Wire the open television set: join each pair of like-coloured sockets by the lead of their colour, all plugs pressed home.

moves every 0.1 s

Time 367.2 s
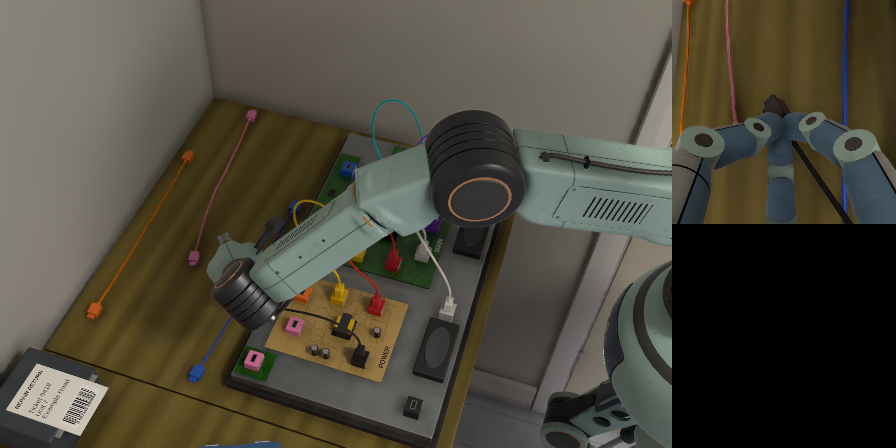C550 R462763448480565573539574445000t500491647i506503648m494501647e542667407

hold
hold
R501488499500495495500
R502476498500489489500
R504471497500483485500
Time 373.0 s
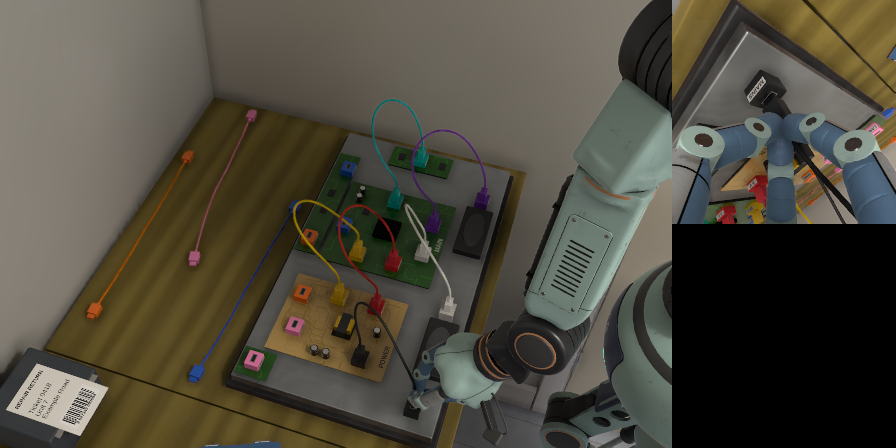C550 R532751382451586516415449515000t500491647i506503648m494501647e582614388

R501506499
R502508500
R502511500
R502513500
R501514500
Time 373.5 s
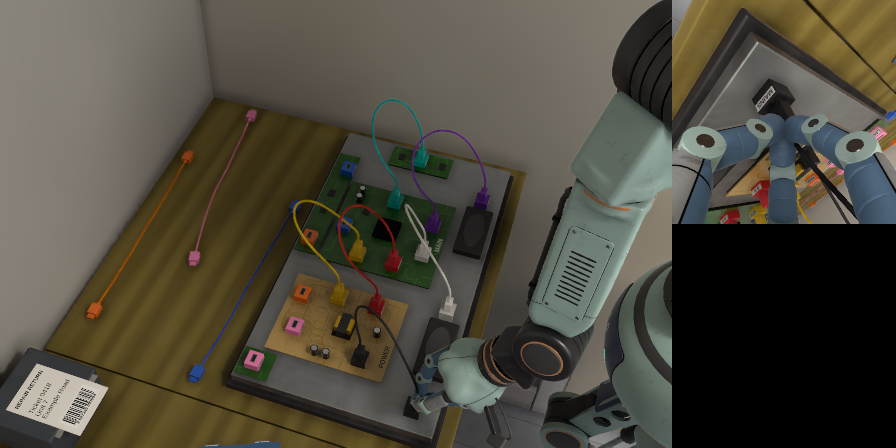C550 R533754381450585516416448515000t500493646i505506648m493503648e580616387

R501514499
Rm511493494
hold
R499512500
hold
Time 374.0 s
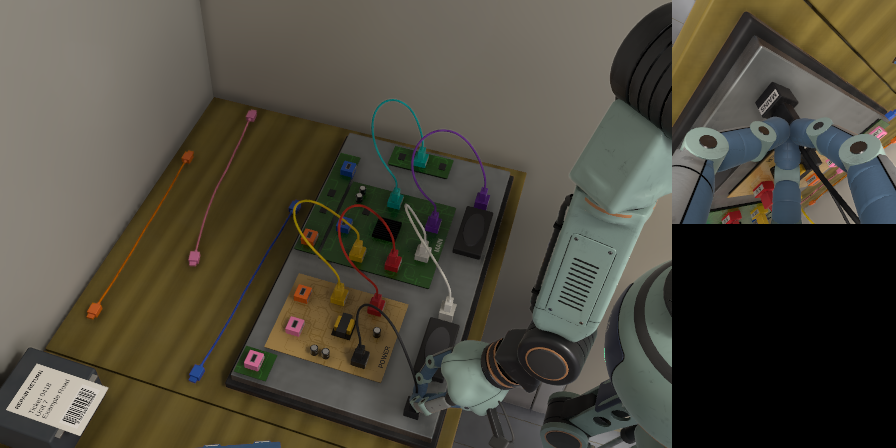C550 R534754381449585516416447515001t500496645i505510648m493507648e579616386

hold
R497508501
R496504501
R495500501
R496498501
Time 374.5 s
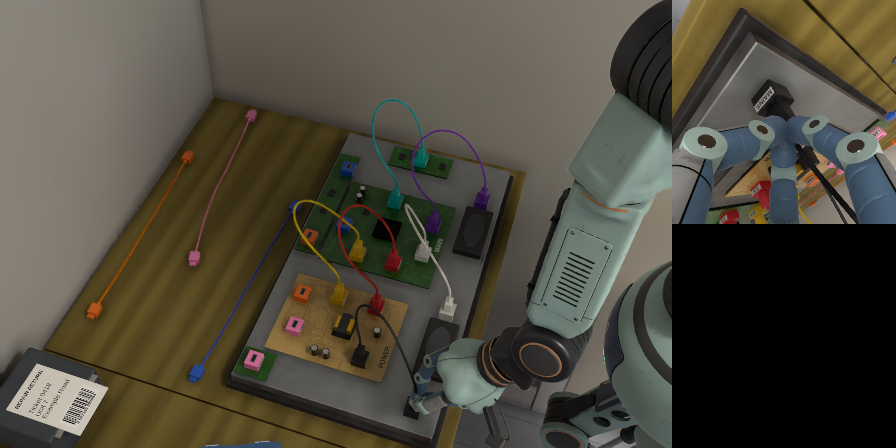C550 R533754381451585516416448515000t500494646i505506648m493503648e580616387

R498497501
R499497501
hold
hold
R500498500
hold
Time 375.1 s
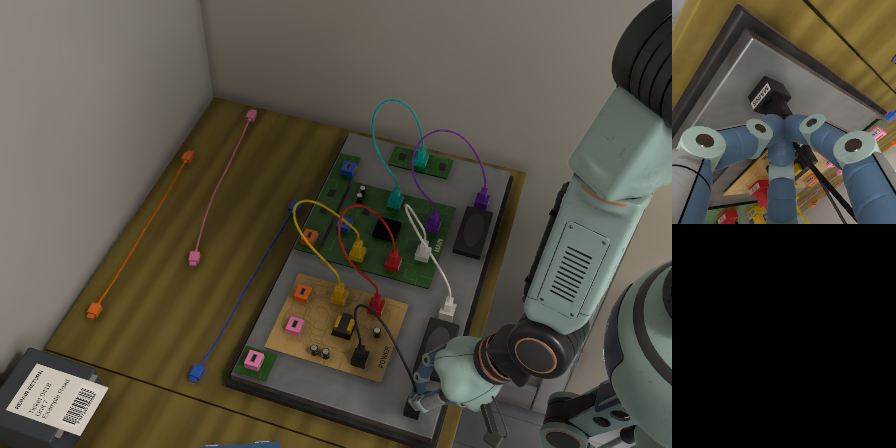C550 R532753382451586516415449515000t500493646i505504648m493502648e581615388

Ri489493493m512495493
R500500500t500507497i488492493m513495493
Rt500507496i487492492m514494492
Rt500506497i489493493m513495493
Rt500505498i491494494m511496494
Rt500505498
R500500500
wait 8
Rt500502498i495496495m507499495
Rt500493500i505502498m497505498
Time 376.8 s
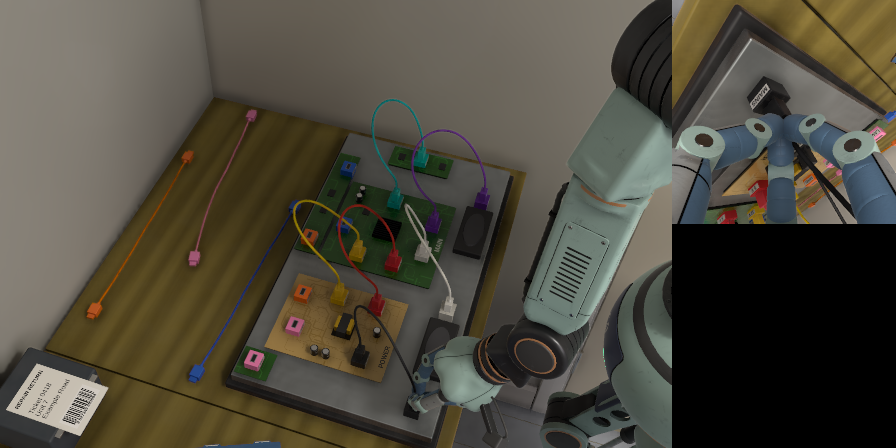C550 R532753381451586516415449515000t500492646i505504648m493501647e580615388

Rt500486500i514507499m488509499
Rt500486501i515508500m487511500
Ri512507500m487510500
Ri506504500m494504500
Ri502501500m498501500
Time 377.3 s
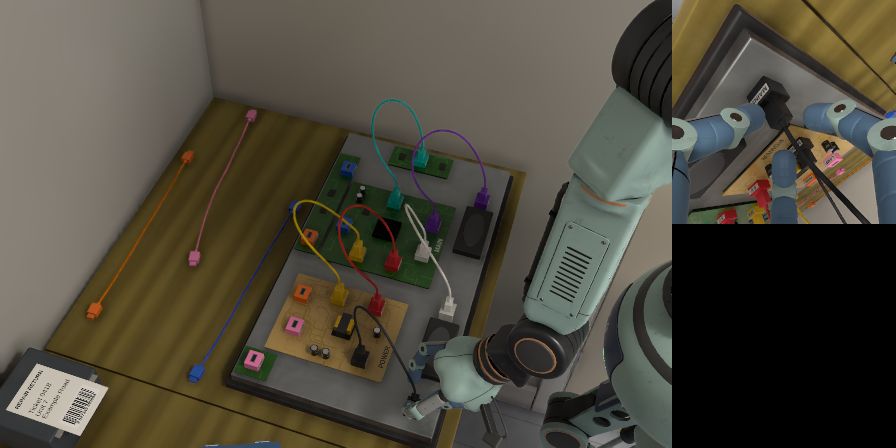C550 R532753382451586516415449515032t500477647i521512647m479512646e580615388

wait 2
R501499500
R507489498
R514475496
R518465495501500500500
R518460496
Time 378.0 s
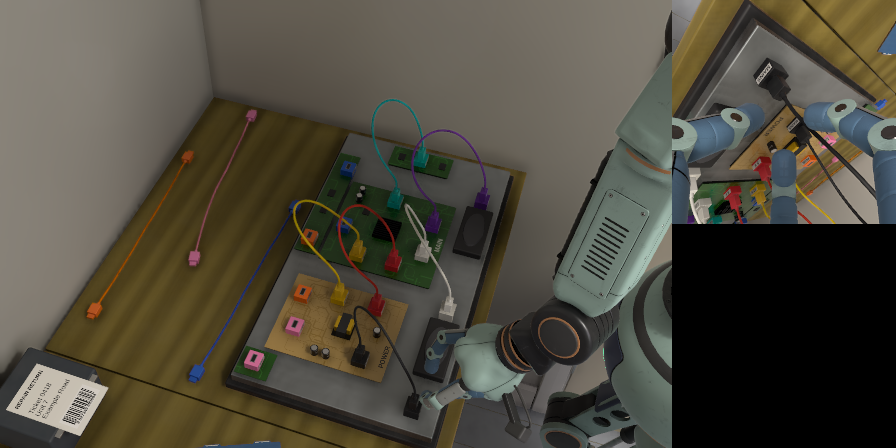C550 R537743380451586516415449514032t500477647i521512647m479512646e591608391

R513460497
R508461498
R504464499
R502465499
R501468499
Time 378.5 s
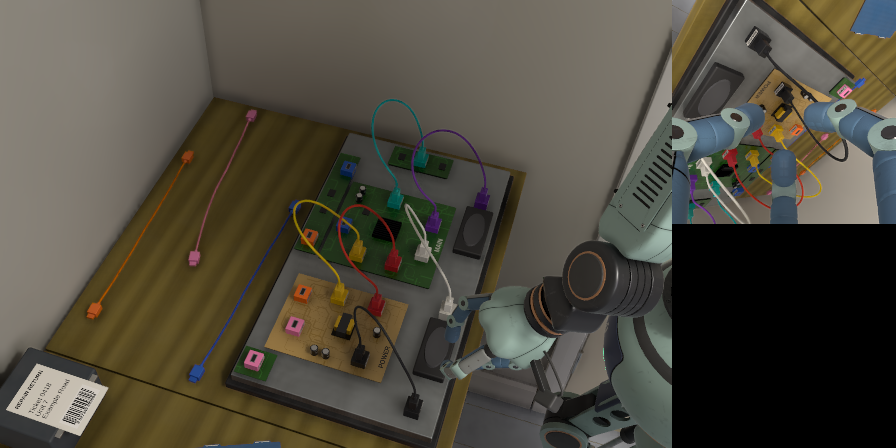C550 R542720379450585516416448514032t500477647i521512647m479512646e612598403

R500473500
R499483500
hold
hold
R500500500
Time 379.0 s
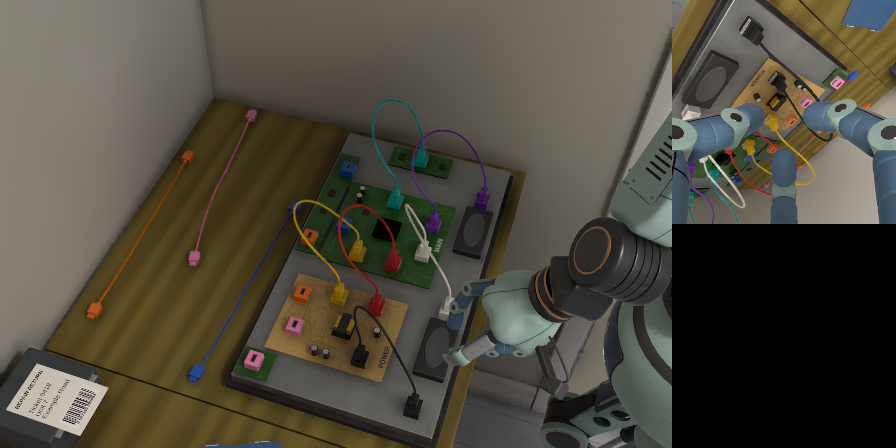C550 R541714379450585516415448514032t500477647i521512647m479512646e619597408

hold
B502500500
B512500500
R499500500500500499500 B527500500
R496501501 B541500500
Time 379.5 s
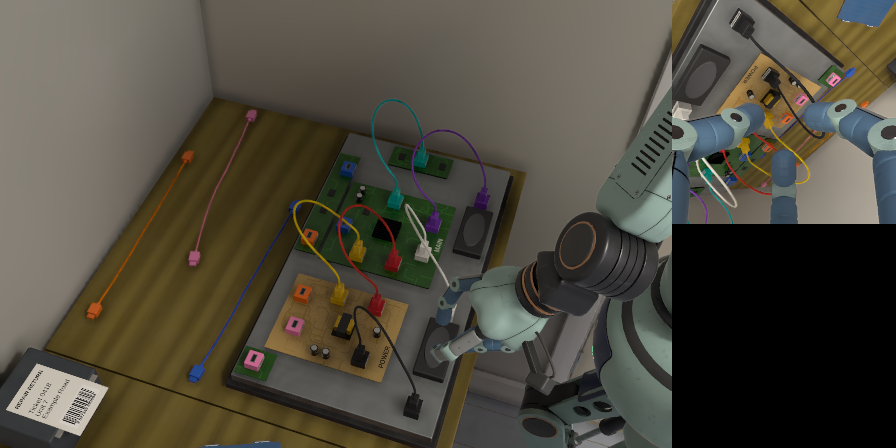C550 R535714381451585516415448514032t500477647i521512647m479512646e614597409

B552500500
B557499500
B556499500
B549500500
B539500500
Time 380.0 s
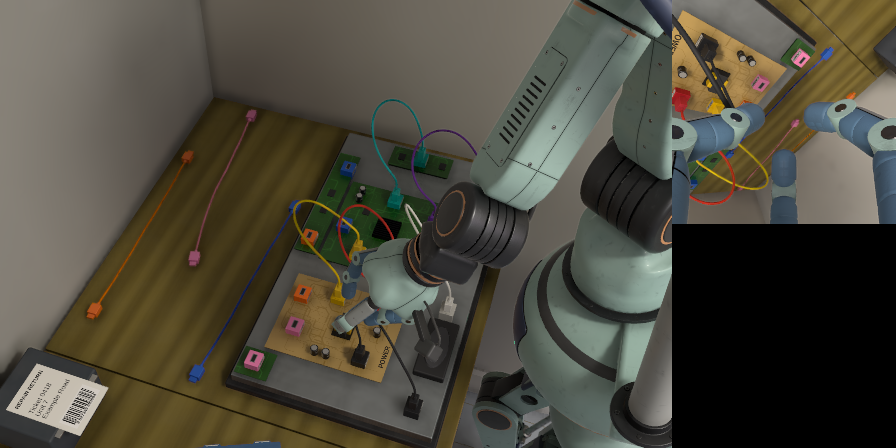C550 R507714391451586516415449514032t500477647i521512647m479512646e586597418

B525500500
B510500500
hold
hold
hold
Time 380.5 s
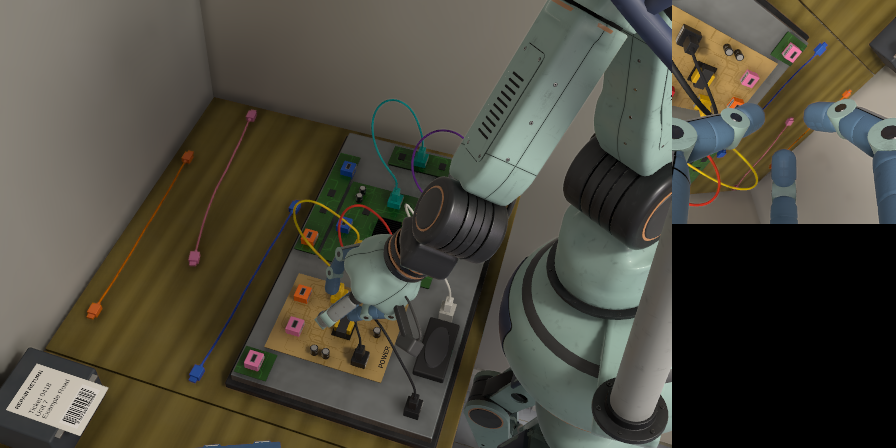C550 R504714391451586516415449514032t500477647i521512647m479512646e580597421

hold
hold
hold
hold
R492504510493506502500
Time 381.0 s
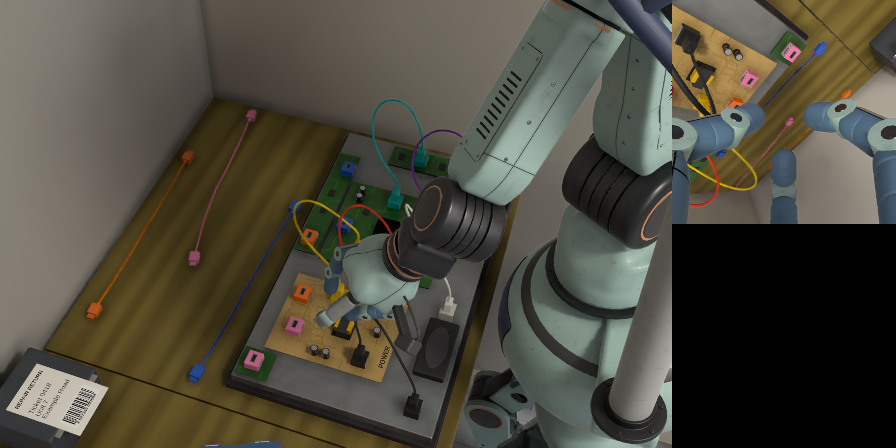C550 R503714392451586515416449516032t500477647i521512647m479512646e580597421

R483508521486513503500
R479510529482518504500
R477511531480520504500
R475511532479520503500
R474511533479520502500
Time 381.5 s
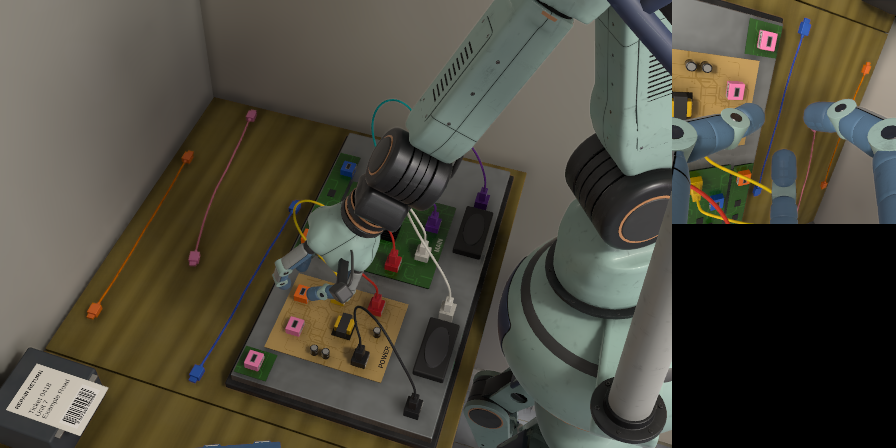C550 R491719406449586503429457556032t500477647i521512647m479512646e575598422

R474511533478520501500
R473511534477520501500
R473511535477519500500
R473510535477517498500
R472511536475516497500
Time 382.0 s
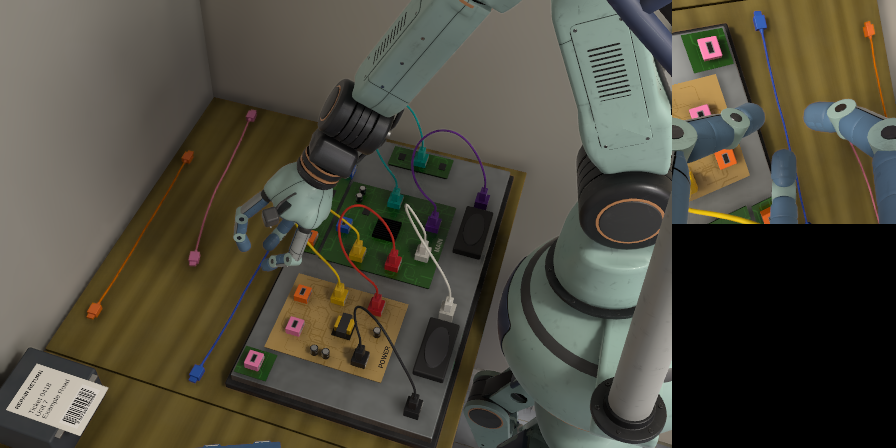C550 R475727427449584481458495590032t500477647i521512647m479512646e560603429

R471513536474515496500
R470514537474514495500
R469515539474512494500
R467517542473509493500
R466519542474506492500
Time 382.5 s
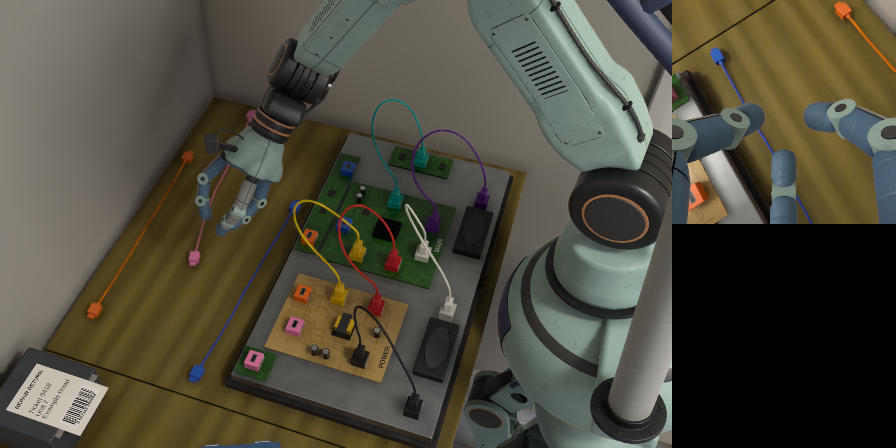C550 R458735448453573451480545587032t500477647i521512647m479512646e539619449

R467521541477503491500
R469522537480500490500
R475528530483498488500
R481534520486495486500
R487537509489493485500
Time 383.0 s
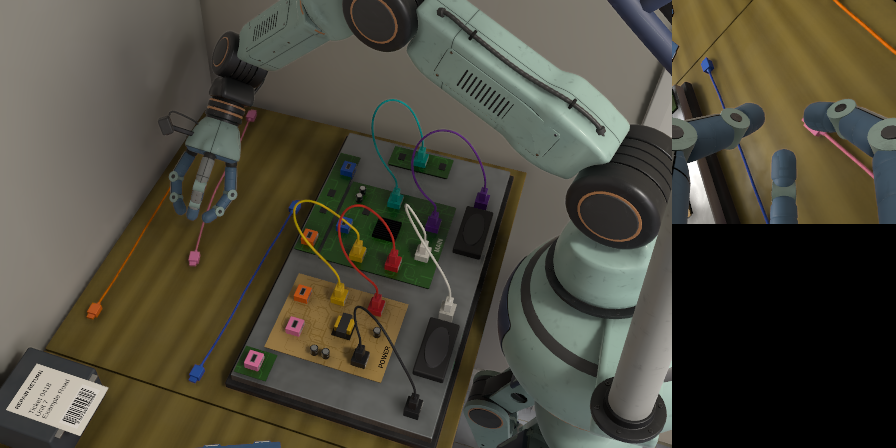C550 R446749462471564429491573568032t500477647i521512647m479512646e522654469

R492538501493493486500
R495535496496494490500
R497530494498496494500
R498517496
hold
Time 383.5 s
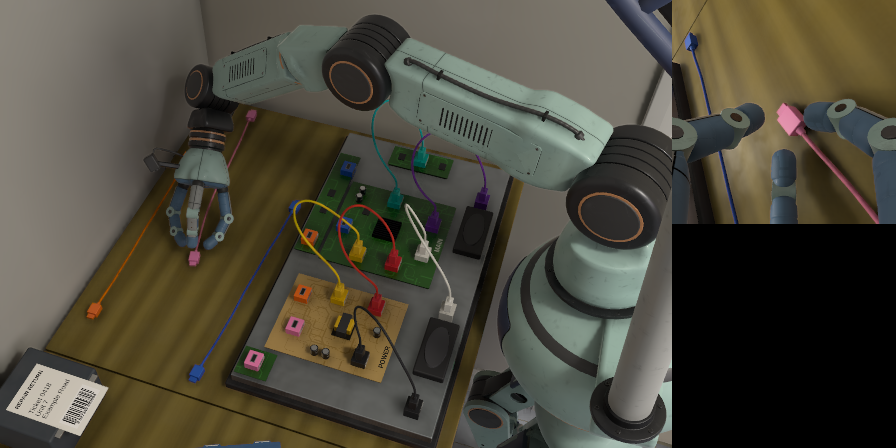C550 R445765461489562422498578562032t500477647i521512647m479512646e515681471

hold
hold
R500504500t500505500i495498500m504498500
R500509500
R500510500t500505500i495498500m504498500
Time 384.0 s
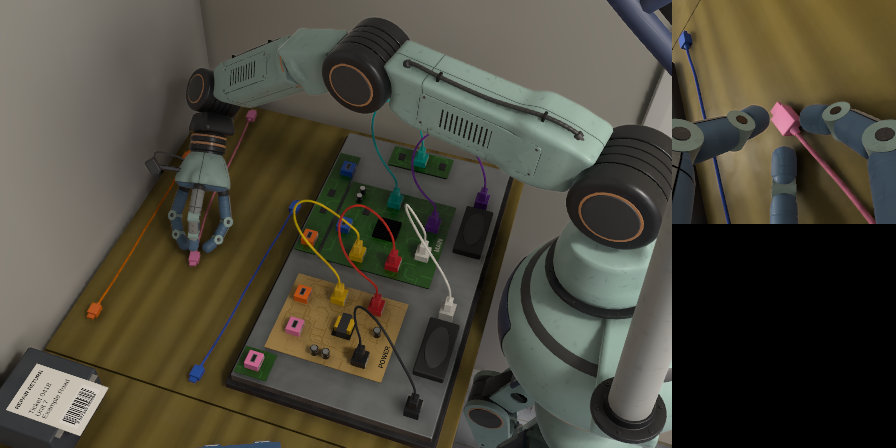C550 R445768461488562422498578562024t500481647i517510647m482510646e515682471

R500507500t500505500i495497500m504497500
R500507500t500505500i496497500m504499500
R500507500t500505500i495497500m504500501
R500506500t500505500i495498500m504502501
R499505499t500505500i495499500m504503502
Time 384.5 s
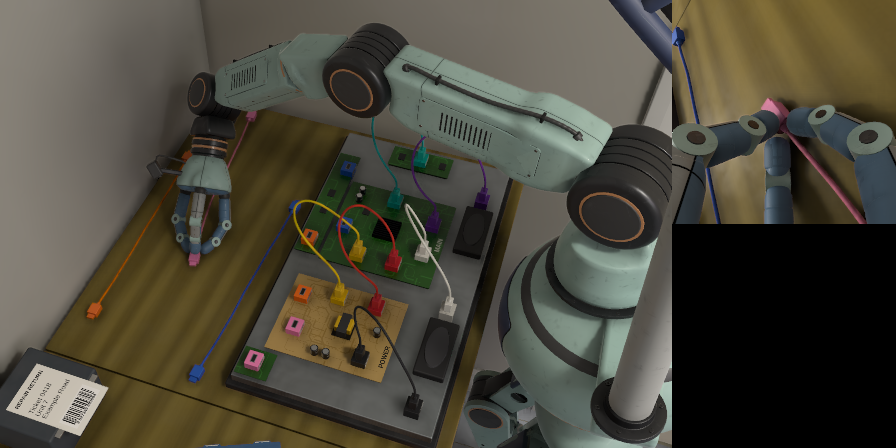C550 R445770461488562422498578562008t500488647i511504646m488501645e515685471

R499505499t500505499i495500500m504503501
Rt500501500i495500501m504503502
R500505499i495500500m500505501
Rt500504498i496501498m503504499
R499504498t500509496i492499496m508502497
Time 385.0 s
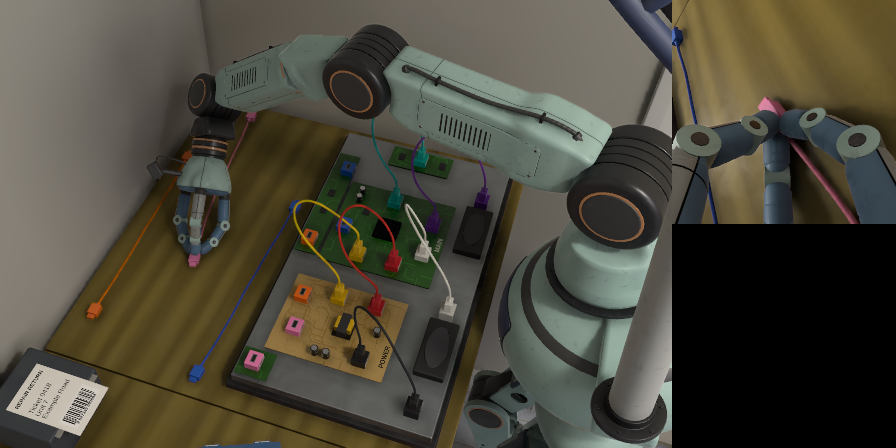C550 R445770461488561422498578562004t500488647i508501646m491500645e515685471

R499503498
R500500499
R500497499
R499494499
R499490499
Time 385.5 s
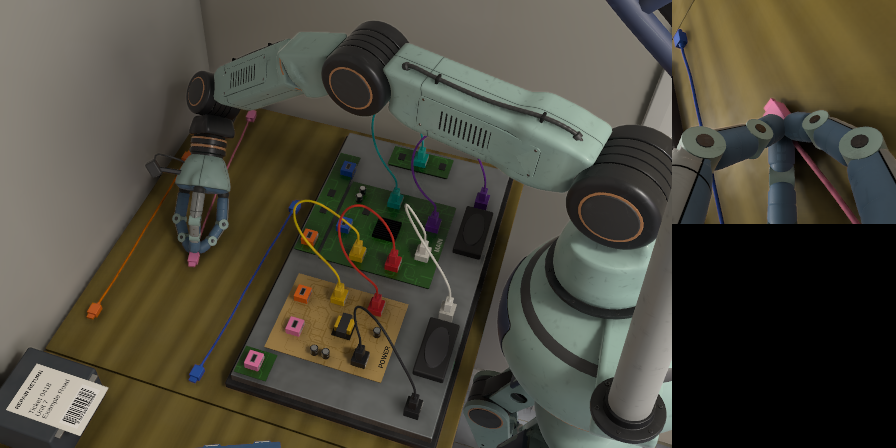C550 R445768461488562422498578562000t500493646i507504647m492503646e515683471

R500486500
R500484500
R500489500t500504501i500501500m499502501
hold
Rt500505500m499502501
